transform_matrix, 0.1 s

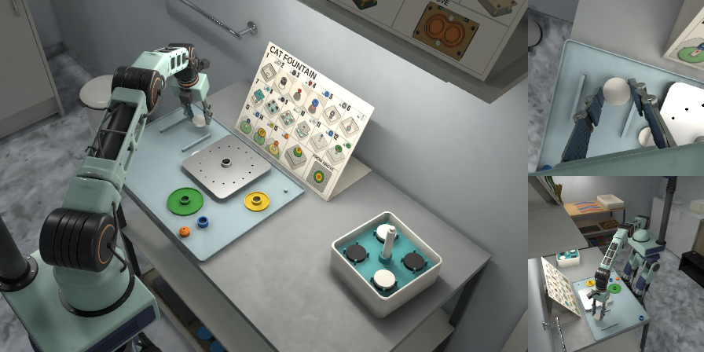R 620 461 64, 21 13 -97, 53 -85 0, 47. Base. Camera -137 -694 1205, 46 52 -72, 74 -67 -1
matrix: 0.822 0.530 0.208 0.620 0.513 -0.848 0.134 0.461 0.248 -0.003 -0.969 0.064; gripper: 0.047
base: 0.000 0.000 0.000

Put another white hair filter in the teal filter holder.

matrix: 0.837 0.507 0.206 0.624 0.493 -0.862 0.122 0.438 0.239 0.000 -0.971 0.107; gripper: 0.038
